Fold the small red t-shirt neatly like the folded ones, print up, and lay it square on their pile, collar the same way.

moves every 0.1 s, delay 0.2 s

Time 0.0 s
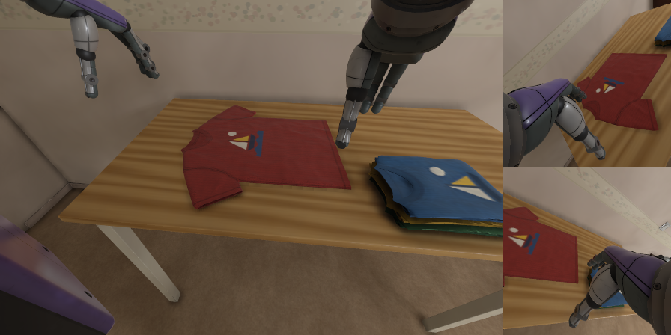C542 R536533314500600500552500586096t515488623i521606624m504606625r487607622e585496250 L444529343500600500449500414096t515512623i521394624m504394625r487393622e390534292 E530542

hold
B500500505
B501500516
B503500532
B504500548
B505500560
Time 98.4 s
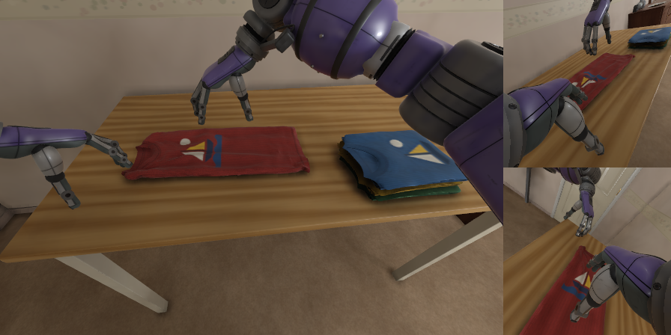C545 R486557349500600500400500493092t515494625i521601626m504600626r487601622e562525304 L432569313528595489452504412092t515507624i521400626m504400625r487399622e378545233 E494545

L545489499507523502500e511496533
L541489497507522502500e511491531
L538489496507522503500e511488529
L533489495506520504500e512487527
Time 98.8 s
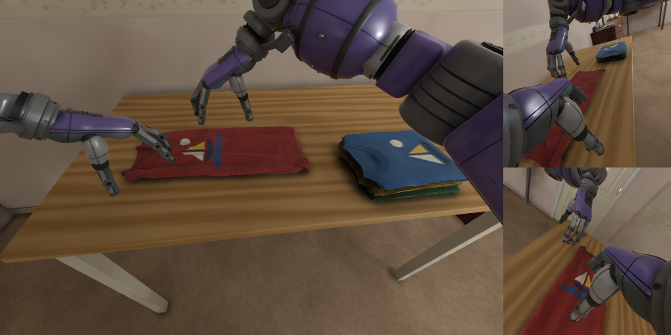C545 R486557349500600500400500493092t515494625i521601626m504600626r487601622e562525304 L453564313523597489424511436092t515507624i521400626m504400625r487399622e382546248 E494545

L529491494506518505500e512485524
L526493494505517505500e511483522
L522494494505515505500e510483519
L518494494504513505500e509484515
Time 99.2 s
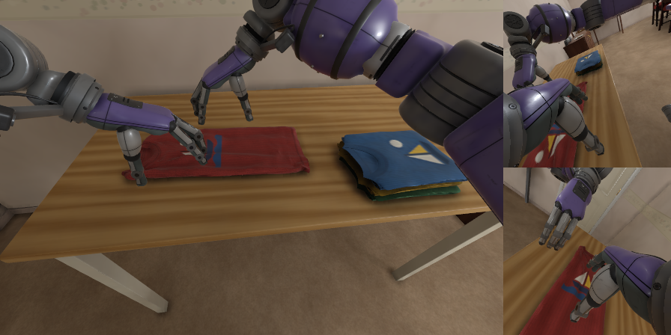C545 R486557349500600500400500493092t515494625i521601626m504600626r487601622e562525304 L467560311514599492408510463092t515507624i521400626m504400625r487399622e388540260 E494545

L515495494504512505500e509484513
L512497495503510504500e506486509
L509498496503508503500e505489507
L506498498502505503500e505492506
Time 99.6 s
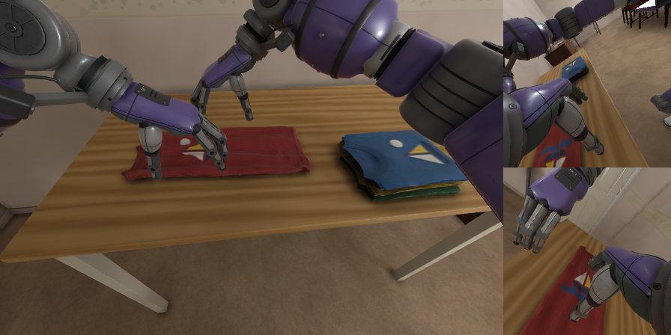C545 R486557349500600500400500493092t515494625i521601626m504600626r487601622e562525304 L475558309505600497402504483092t515507624i521400626m504400625r487399622e392532267 E494545

L504499498501504502500e505494505
L503499499
hold
L500500500500500500500
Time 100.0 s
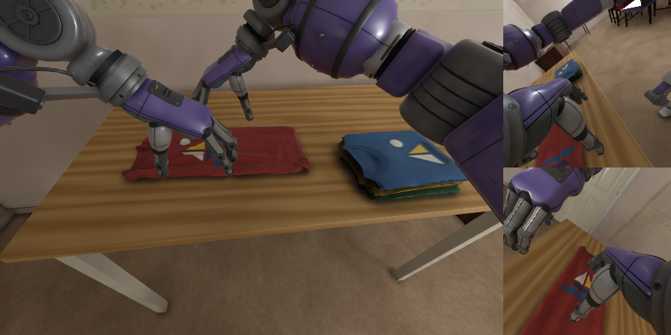C545 R486557349500600500400500493092t515494625i521601626m504600626r487601622e562525304 L478557308500600500400500493092t515507624i521400626m504400625r487399622e394528270 E494545

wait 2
B501500500
B509500500
B524500500
B540500500
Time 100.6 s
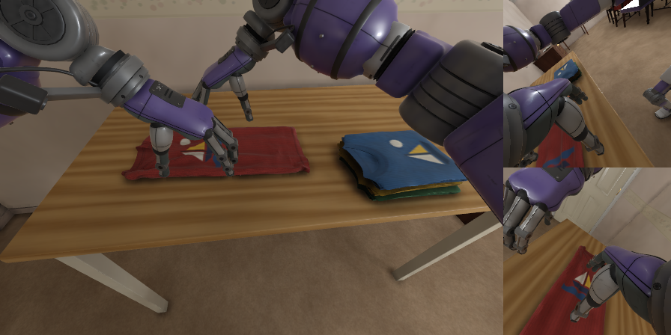C545 R486557349500600500400500493092t515494625i521601626m504600626r487601622e562525304 L478557308500600500400500493092t515507624i521400626m504400625r487399622e394528270 E494545

B550500500
B554500500
B548500500
B539500500
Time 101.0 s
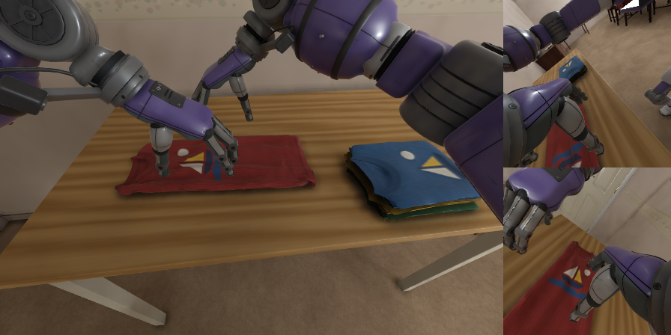C545 R486557349500600500400500493092t515494625i521601626m504600626r487601622e562525304 L478557308500600500400500493092t515507624i521400626m504400625r487399622e394528270 E494545

B524500500
hold
hold
hold
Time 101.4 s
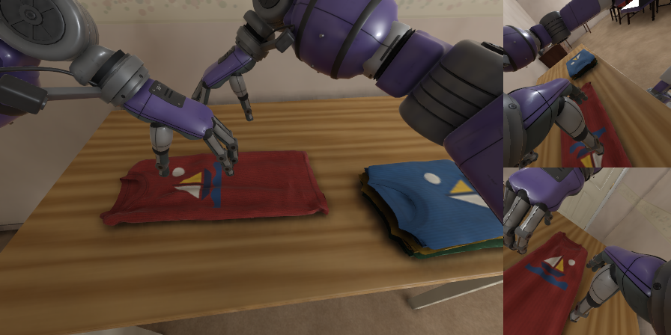C545 R486557349500600500400500493092t515494625i521601626m504600626r487601622e562525303 L478557307500600499400500493092t515507624i521400626m504400625r487399622e395528269 E494545

hold
hold
hold
hold
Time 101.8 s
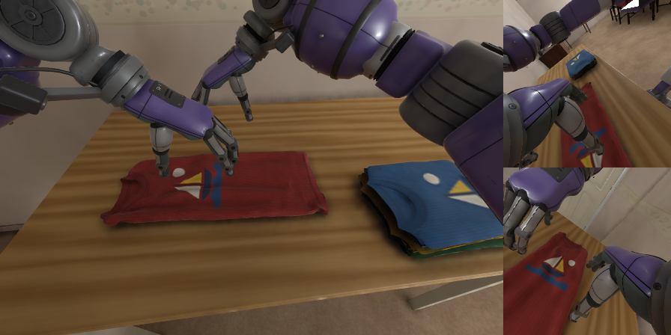C545 R486557349500600500400500493092t515494625i521601626m504600626r487601622e562525304 L478557308500600500400500493092t515507624i521400626m504400625r487399622e395528270 E494545

hold
hold
R499504500 L501504500t500499500
R498508500t500505501i499497501m500499500r500499500 L503509500r500501500
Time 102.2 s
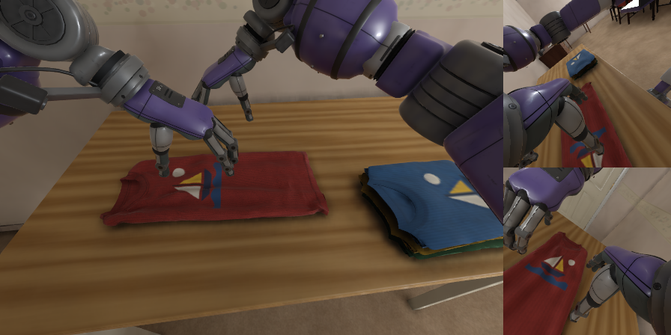C545 R486557349500600500400500493092t515494625i521601626m504600626r487601622e562525304 L478557308500600500400500493092t515507624i521400626m504400625r487399622e394528270 E494545

R496512500t500501500i500499500m500500499 L504512501t500495501i499502500m500502500
R496513500t500508502i500496501m500498500r500498500 L504513502t500499500m500501500
R496515500t500499499i500500499m500499500 L504514501t500497500r500501500
R495515500t500499499m500498500 L505515501t500493501i500503501m500502500r500502500
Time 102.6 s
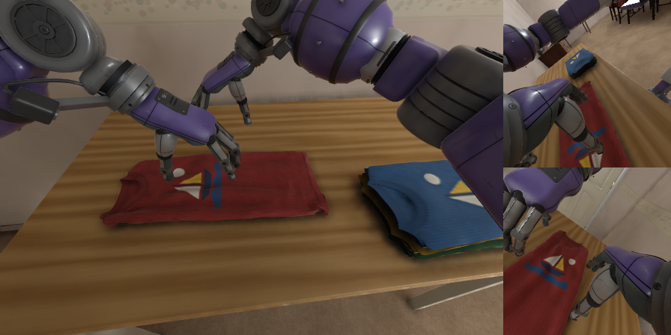C545 R485561349500600500400500493088t515496625i521598627m504600625r487600622e561527304 L479561308500600500400500493089t515504625i521401626m504401625r487400622e395530270 E494545

R495516500i500505498 L505516501t500499500i501500500m500501500
R496517500t500499499m500498500r500498500 L505517502500499499500t500495501i500503500m500503500r500502500
R496518500 L505517502t500504499i500498499m501500500
R496516500t500502500i500506498m500498500 L504516501t500496500i500501500m500502500r500502500
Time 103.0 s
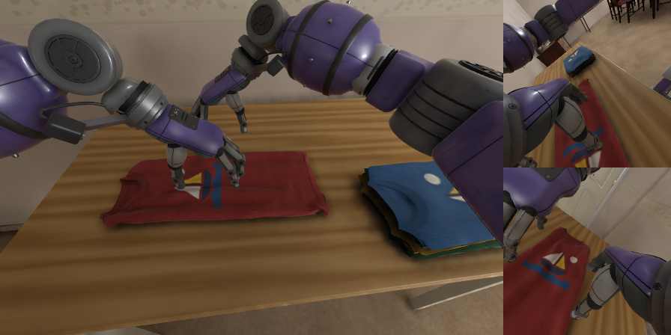C545 R484566349500600500400500493085t515496625i521595627m504598625r487599622e560530305 L481567308500600500400500493082t515500625i521403626m504402625r487402622e396533271 E494545

R496516500t500508501i500504499m500498500r500499500 L504516501t500503499m500501500r500501500
R497516500500499501500t500502500i500507498 L503516501t500498500i500503500m500502500r500502500e502505501
R498515500i500503498r500498500 L503515501t500491501i500507501m500504500r500501500e500504500
R498515500i500500499m500499500 L502515501t500500499i500501499m500501500r500501500e499504499
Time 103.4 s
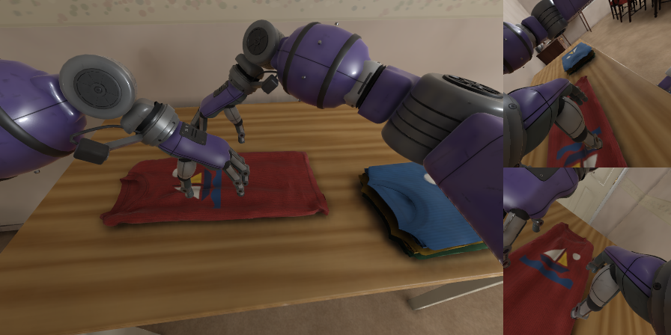C545 R482575349500600500400500493081t515500625i521596627m504596625r487597622e559535304 L483575309501600500400501492081t515500625i521404626m504404625r487404622e397537272 E494545

R498514500t500502500i500503499 L501514500t500498500i500499500m500501500e500506499
R499512500t500512501i500502500m500497500 L500512500t500506499m500499500
R500512499t499500500i501505498m500499500 L500512500500500499500i500499500
R500511500t500497500i501499498 L500512500
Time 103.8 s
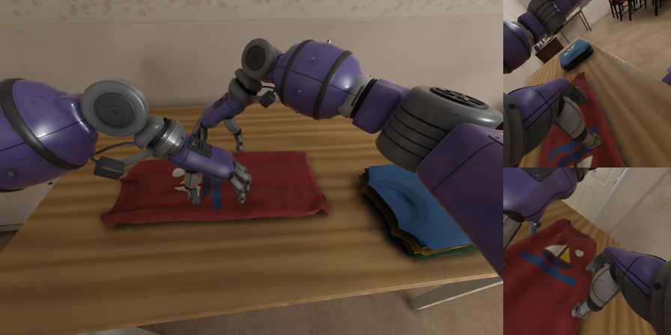C545 R481580349499600500400499492080t515499624i520594627m504595625r488595622e559537304 L484580309501600500400501492076t515497625i521407626m504406625r487405622e397539271 E494545

R500510500i500500499m500501500 L500510500
R500510500i500498499 L500509500
R500509500 L500508500
R500507500 L500507500
